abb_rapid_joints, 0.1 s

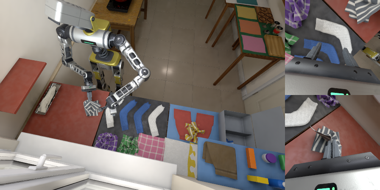R joints 14 18 -63 112 -22 -67 10, 408 13 872, 78 23 -58, 60 -55 58, 4. L joints 69 53 -76 91 84 -82 -25, 475 260 940, -1 -15 -99, -88 -47 8, 70. Torso joints 478. Base. Camera 781 557 1980, -43 -9 -90, -24 97 2
T_ROB_R: MoveAbsJ [14.2,17.8,-63.5,111.9,-22.0,-67.4,9.7], vmax, fine, tool0;
T_ROB_R: g_MoveTo 3.5;
T_ROB_L: MoveAbsJ [68.8,52.6,-76.0,90.6,84.3,-82.4,-25.3], vmax, fine, tool0;
T_ROB_L: g_MoveTo 69.7;
Set_torso [478.2];
Set_base [0.0,0.0,0.0];

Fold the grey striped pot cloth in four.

T_ROB_R: MoveAbsJ [12.1,17.0,-60.1,113.1,-22.6,-67.2,14.8], vmax, fine, tool0;
T_ROB_R: g_MoveTo 1.0;
